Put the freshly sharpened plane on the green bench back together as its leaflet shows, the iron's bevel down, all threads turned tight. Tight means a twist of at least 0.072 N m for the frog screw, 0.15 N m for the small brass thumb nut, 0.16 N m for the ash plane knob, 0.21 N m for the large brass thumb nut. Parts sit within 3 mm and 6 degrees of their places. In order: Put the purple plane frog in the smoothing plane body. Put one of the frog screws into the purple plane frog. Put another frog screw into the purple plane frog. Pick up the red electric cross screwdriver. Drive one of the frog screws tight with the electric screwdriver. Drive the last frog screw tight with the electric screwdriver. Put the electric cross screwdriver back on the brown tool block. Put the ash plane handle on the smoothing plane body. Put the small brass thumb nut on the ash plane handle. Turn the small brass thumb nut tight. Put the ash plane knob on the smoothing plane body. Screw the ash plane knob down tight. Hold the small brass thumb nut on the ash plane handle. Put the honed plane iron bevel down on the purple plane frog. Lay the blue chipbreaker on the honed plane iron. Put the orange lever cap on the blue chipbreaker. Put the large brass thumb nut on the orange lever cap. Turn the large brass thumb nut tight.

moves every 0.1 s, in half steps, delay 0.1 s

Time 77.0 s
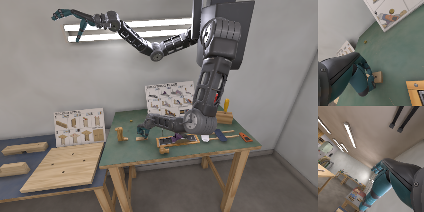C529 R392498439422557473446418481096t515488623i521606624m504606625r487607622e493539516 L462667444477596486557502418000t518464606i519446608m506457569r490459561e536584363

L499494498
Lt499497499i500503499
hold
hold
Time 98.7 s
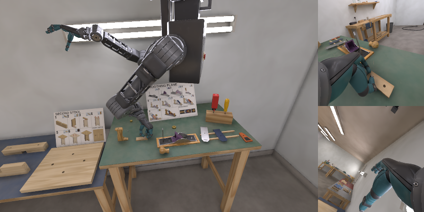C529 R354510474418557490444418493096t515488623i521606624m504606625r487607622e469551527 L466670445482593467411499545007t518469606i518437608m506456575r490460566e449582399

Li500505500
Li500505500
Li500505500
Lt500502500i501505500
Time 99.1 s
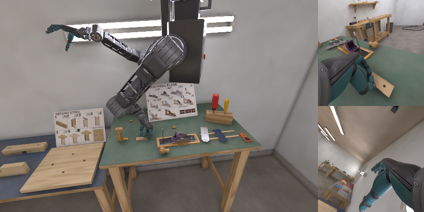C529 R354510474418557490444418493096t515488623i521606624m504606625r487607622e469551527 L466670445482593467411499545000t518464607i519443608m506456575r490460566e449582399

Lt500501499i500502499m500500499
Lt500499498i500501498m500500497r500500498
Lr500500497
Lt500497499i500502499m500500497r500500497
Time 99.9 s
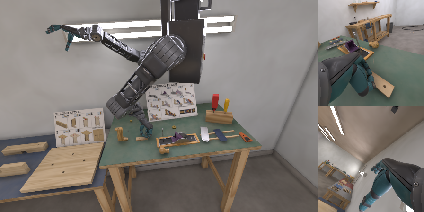C529 R354510474418557490444418493096t515488623i521606624m504606625r487607622e469551527 L467670445482593467411499545000t518464606i519445607m507456569r490459561e449582399

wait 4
L501498502
L501494504
L501490504
L501482504
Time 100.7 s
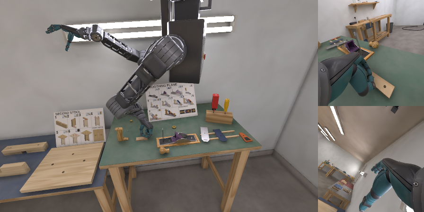C529 R354510474418557490444418493096t515488623i521606624m504606625r487607622e469551527 L467670446482593467411499545000t518464606i519445608m507456569r490459561e449582399

L500464503e484484492
L501442502e478476487
L500420500
L500410500
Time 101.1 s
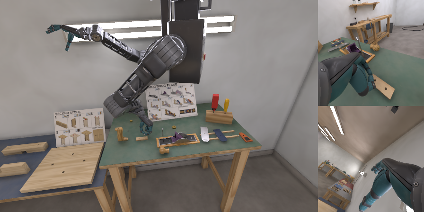C529 R354510474418557490444418493096t515488623i521606624m504606625r487607622e469551527 L467663446482593467411498545000t518463605i519446608m507456568r490459561e446579398

L498404501
L498402501i500502499e463450490
L500402500e453432501
L498410501e456432505
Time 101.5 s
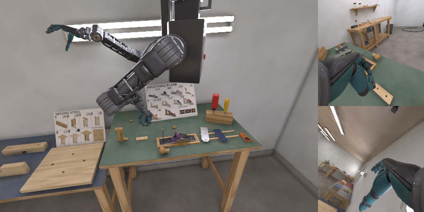C529 R354510474418557490444418493096t515488623i521606624m504606625r487607622e469551527 L467644446482593468411498545000t518463605i519446608m507456568r490459561e441572393

L500442500e477460502
hold
L502498499
hold
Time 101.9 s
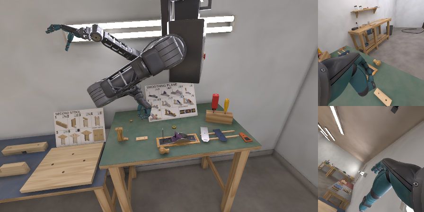C529 R354510474418557490444418493096t515488623i521606624m504606625r487607622e469551527 L467631446482593467411498545000t518463605i519446608m507456568r490459561e435563394

hold
B496498504
B485494515
B470487530
B457481543
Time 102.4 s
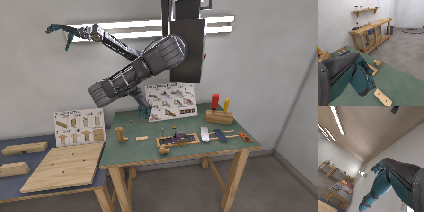C529 R356510472418557489444418492096t515488623i521606624m504606625r487607622e471551526 L468631446482593467410498544000t518463605i519446608m507456568r490459561e438563392

B448479551
B447481552
B452484547
B464490536
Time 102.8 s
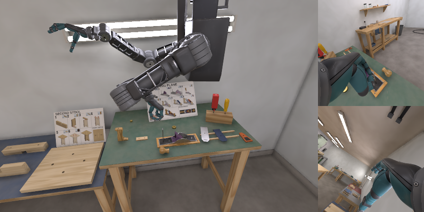C529 R375510450421557478445418484096t515488623i521606624m504606625r487607622e481551519 L491631439487593465405499531000t518463605i519446608m507456568r490459561e467563382

B480495520
hold
hold
hold
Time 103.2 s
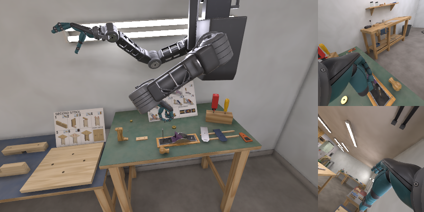C529 R387510438423557473446418481096t515488623i521606624m504606625r487607622e488551515 L503632435489593464403498525000t518463605i519446608m507456568r490459561e483563377

hold
hold
hold
hold
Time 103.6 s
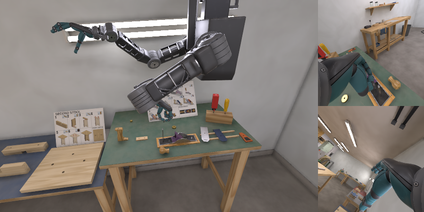C529 R386510439422557473446418481096t515488623i521606624m504606625r487607622e487551515 L502631436489593464403498525000t518463605i519446608m507456568r490459561e482563377

L503504500503484500500
L506506501507470500500
L506508501510460500500
L506508501511460502500
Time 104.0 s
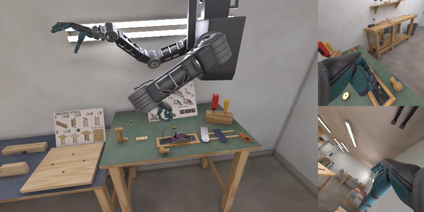C529 R386510439423557473446418481096t515488623i521606624m504606625r487607622e487551515 L503632436493593465401498515000t518463605i519446608m507456568r490459561e483563374

L507508502510460503500
L507508500508460501500
L506508501510460500500
L507508500510460500500
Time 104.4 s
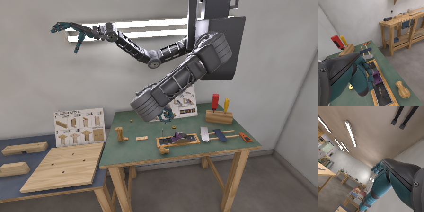C529 R386510439423557473446418481096t515488623i521606624m504606625r487607622e487551515 L504634436501596471401497487000t518463605i519446608m507456568r490459561e487565365

L508508501510460503500
L508508501510462503500
L508510501510462503500
L507510500510460503500
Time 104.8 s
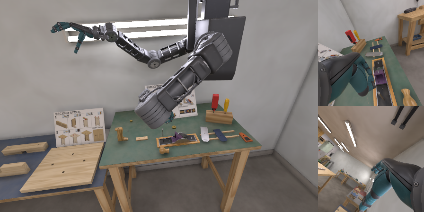C529 R386510439423557473446418481096t515488623i521606624m504606625r487607622e487551515 L506636437507598479408498460000t518463605i519446608m507456568r490459561e493565355

L509508498508460504500e531492454
L509508498508460504500
L510508500506460505500
L510510500508460507500
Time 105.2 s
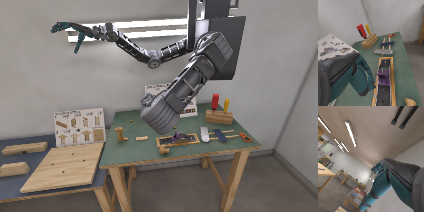C529 R386510439423557473446418481096t515488623i521606624m504606625r487607622e487551515 L508638437509599487423499437000t518463605i519446608m507456568r490459561e499564346

L510510500508462507500
L508510501508462507500
L510508503506460508500
L511508502506460508500
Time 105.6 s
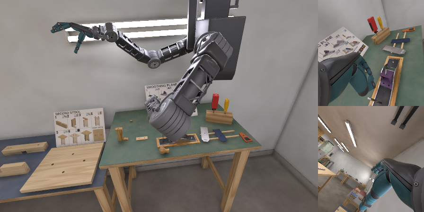C529 R386510439423557473446418481096t515488623i521606624m504606625r487607622e487551515 L509640437507600495443500418000t518463605i519446608m507456568r490459561e507564338

L510510500506460508500
L510512500506460508500
L510516500504462509500
L510524500504464509500
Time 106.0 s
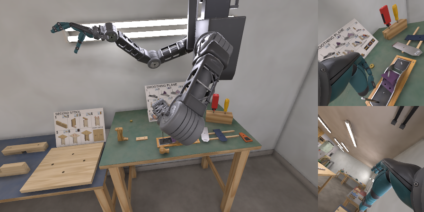C529 R386510439423557473446418481096t515488623i521606624m504606625r487607622e487551515 L511642438502600501468501405000t518463605i519446608m507456568r490459561e514563332

L508552501505472506500t501499500i501503498
L506578501504480505500
L503594500
L502592499
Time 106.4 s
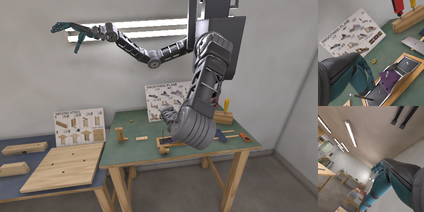C529 R386510439423557473446418481096t515488623i521606624m504606625r487607622e487551515 L513651438498600504488503401000t518463605i519446608m507456568r490459561e521567331

L499566498
L500536500
hold
L499504498
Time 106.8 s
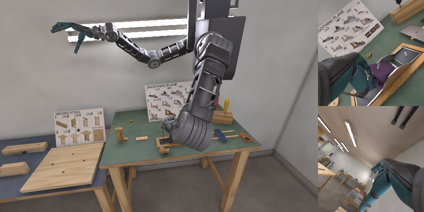C529 R386510439423557473446418481096t515488623i521606624m504606625r487607622e487551515 L513665438497600504489504401000t518464606i519446608m507456568r490459561e522573335

L499500498
hold
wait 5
L497500500
hold
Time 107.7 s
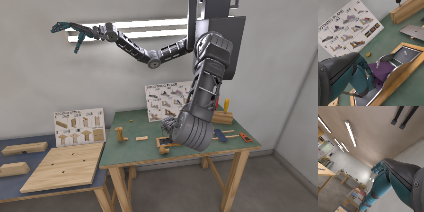C529 R386510439423557473446418481096t515488623i521606624m504606625r487607622e487551515 L513665438497600504489503401000t518464606i519446608m507456568r490459561e522573335

hold
hold
L501482502
L501464502
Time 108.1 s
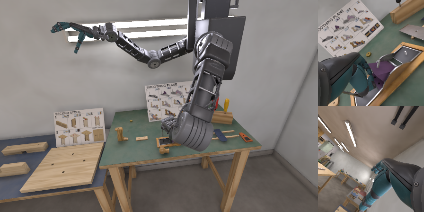C529 R386510439423557473446418481096t515488623i521606624m504606625r487607622e487551515 L513665438497600504489503401000t518464606i519446608m507456568r490459561e522573335

L500456500
L502462499
L500474500
L501484502
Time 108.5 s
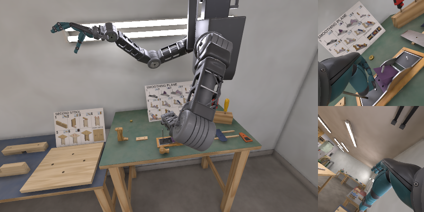C529 R386510439422557473446418481096t515488623i521606624m504606625r487607622e487551515 L513657438497600504489503401000t518464606i519446608m507456568r490459561e522570332

L500492500
hold
hold
hold
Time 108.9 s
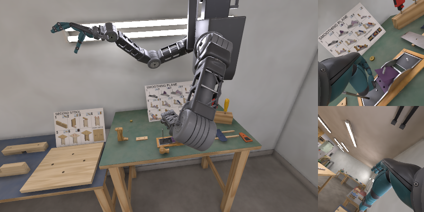C529 R386510439423557473446418481096t515488623i521606624m504606625r487607622e487551515 L513656438497600504489503401000t518464606i519446608m507456568r490459561e522569332

hold
L500512500509500498500
L500524503516502495500
L498532501521502494500
L495530504520502497500e464490509
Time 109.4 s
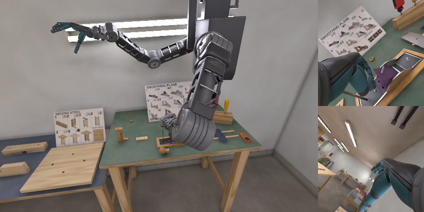C529 R386510439423557473446418481096t515488623i521606624m504606625r487607622e487551515 L513659438499599511488511401000t518464606i519446608m507456568r490459561e521569332

L497526500516502498500
L497522500510500500500
L499520498504500499500
L503516498
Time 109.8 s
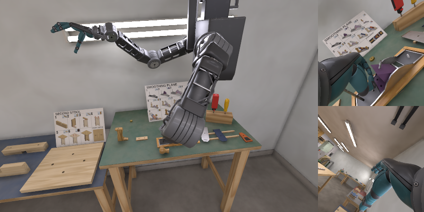C529 R386510439422557473446418481096t515488623i521606624m504606625r487607622e487551515 L512664439500598521487520403000t518464606i519446608m507456568r490459561e515567334

L502510499
hold
hold
hold
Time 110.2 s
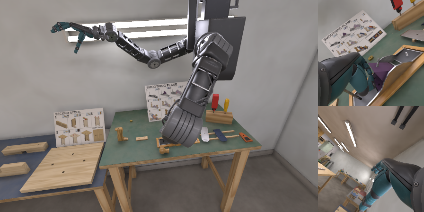C529 R386510439422557473446418481096t515488623i521606624m504606625r487607622e487551515 L513666439501598521487521403000t518464606i519446608m507456568r490459561e514567335

hold
L506504501
L508506501
L507508502
L501506504
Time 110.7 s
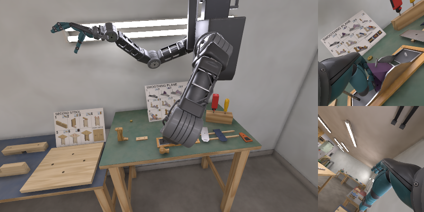C529 R386510439423557473446418481096t515488623i521606624m504606625r487607622e487551515 L514666439501598521486521403000t518464606i519446608m507456568r490459561e514568335

hold
L498502501
L500502500
L500504500
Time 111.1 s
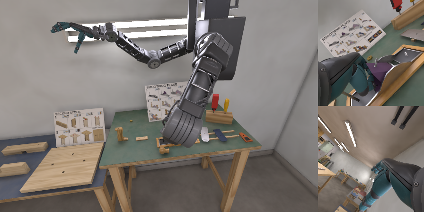C529 R386510439423557473446418481096t515488623i521606624m504606625r487607622e487551515 L514667439501598521487521403000t518464606i519446608m507456568r490459561e514569336

L500504500
Lt499499500
L500502500
hold
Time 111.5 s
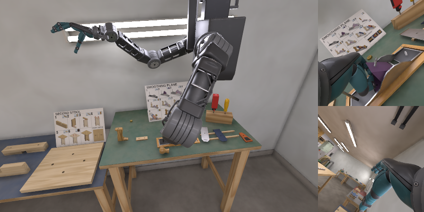C529 R386510439422557473446418481096t515488623i521606624m504606625r487607622e487551515 L514668439501598521487521403000t518464606i519446608m507456568r490459561e514569336

hold
hold
hold
L500502500i500502500
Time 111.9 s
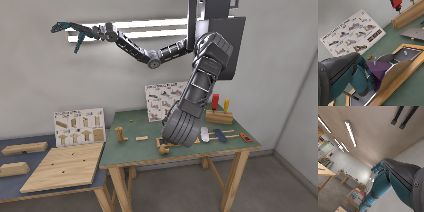C529 R386510439422557473446418481096t515488623i521606624m504606625r487607622e487551515 L514668439501598521487521403000t517465606i519447607m507456568r490459561e514569336

hold
L502504499
hold
hold
Li500501499
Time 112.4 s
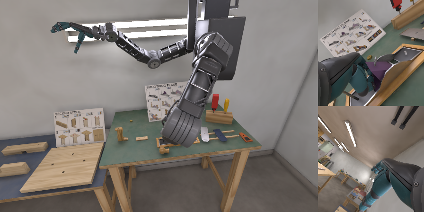C529 R386510439422557473446418481096t515488623i521606624m504606625r487607622e487551515 L514668439501598521487521403000t517464606i519447607m507456568r490459561e514569336

Lt500499500i500501500
Lt500501500i500499500
Lt500504500i500497500
Lt500506500i499495500
Lt501507501i499492500m500500502r500501502
Lt501507502m500501503r500501504
Lt501507502i499495501m500501504
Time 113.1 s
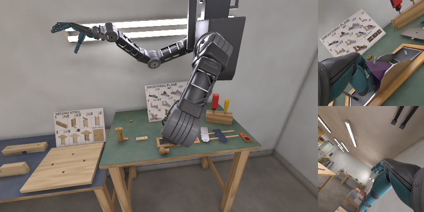C529 R386510439423557473446418481096t515488623i521606624m504606625r487607622e487551515 L514668440501598521487521403003t517467605i519442607m507456569r490459562e514569336

Li499499500m500500504r500500503
L501502494t502506502m500500502
L500500493t502506502m500499501
L501494492
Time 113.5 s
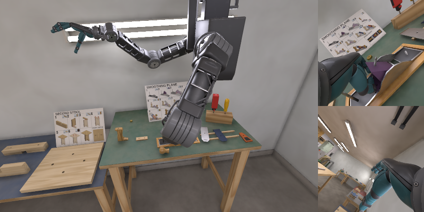C529 R386510439422557473446418481096t515488623i521606624m504606625r487607622e487551515 L514668440501598521486521403006t517469605i518438607m507457574r490460566e514569336

L502488493499502498500t501507502
L501486492490502497500
L497486490481502494500t502506501e520504493
L494488489476500495500t501502500
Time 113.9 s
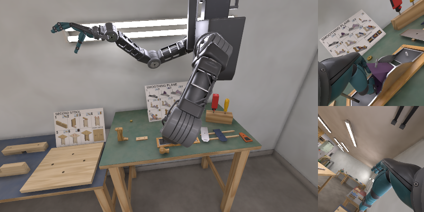C529 R386510439422557473446418481096t515488623i521606624m504606625r487607622e487551515 L514667440501598519486519403010t517472608i518438607m507456574r490460566e514569336

L495494496480500497500t500494498
L494498499484500499500t499493498
L496498498490500500500
hold
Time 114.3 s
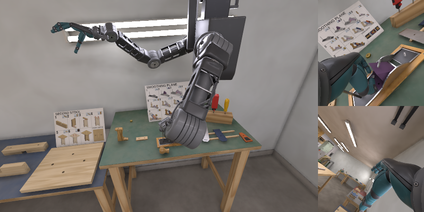C529 R386510439423557473446418481096t515488623i521606624m504606625r487607622e487551515 L513665437503600505486506401008t518470606i518438607m507456574r490460566e517570336

L500498500
hold
hold
hold
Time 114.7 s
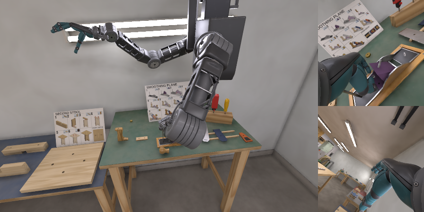C529 R386510439423557473446418481096t515488623i521606624m504606625r487607622e487551515 L513665437503600503486504401006t518468606i518438607m507456574r490460566e517571336

L500470500t500503500i500497500
L500436500499500498500
L500408500
L500400500
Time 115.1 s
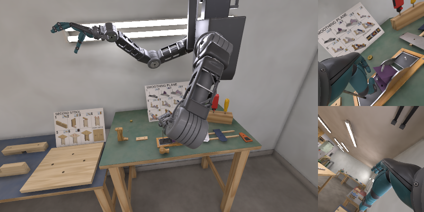C529 R386510439422557473446418481096t515488623i521606624m504606625r487607622e487551515 L513657437504600503487503401010t518471606i518435607m507456574r490460566e517568334

L497394502
L491398504502494499500
L468420514500476497500
L446450521501458494500
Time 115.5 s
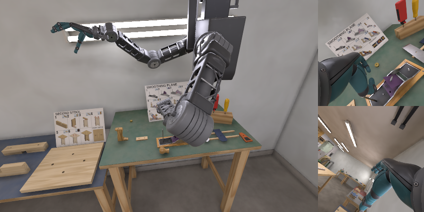C529 R386510439422557473446418481096t515488623i521606624m504606625r487607622e487551515 L511636438504600504490504401010t518471606i518435607m507456574r490460566e518560328

L430488527500446493500
L425518527501442492500
L423538528502440493500
L422544529501438494500
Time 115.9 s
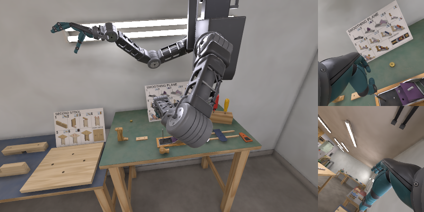C529 R386510439423557473446418481096t515488623i521606624m504606625r487607622e487551515 L497635443508600506527504404011t518471606i518435607m507456574r490460566e518563330

L422546529501438494500
L422544529502440496500
L423544528502440496500
L423546528502438496500
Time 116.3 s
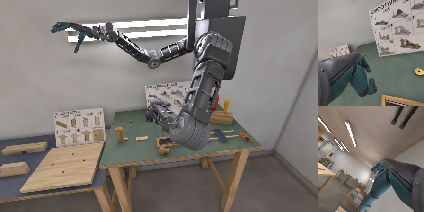C529 R386510439423557473446418481096t515488623i521606624m504606625r487607622e487551515 L482643449508599511565503424011t518471606i518435607m507456574r490460566e520575338

L424546529503438498500
L423546528503438498500e517562575
L423546528504438499500e513558580
L422544529504438499500e512554589
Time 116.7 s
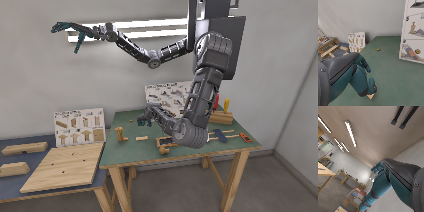C529 R386510439423557473446418481096t515488623i521606624m504606625r487607622e487551515 L466652455506598517591502458011t518471606i518435607m507456574r490460566e524588351

L424546529506440498500
L424544529507440500500
L424546529506438501500
L424546529504438499500
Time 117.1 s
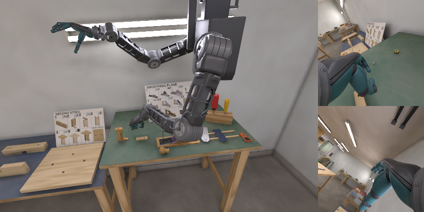C529 R386510439423557473446418481096t515488623i521606624m504606625r487607622e487551515 L450660461499597524600502499011t518471606i518435607m507456574r490460566e526598370

L426544531504440499500
L432538526506446501500e472496609
L456526518503464500500
L479512508500482500500
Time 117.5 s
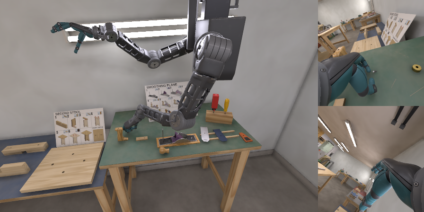C529 R386510439422557473446418481096t515488623i521606624m504606625r487607622e487551515 L436668467490596526593500538011t518471606i518435607m507456574r490460566e523600393

hold
hold
hold
hold
hold
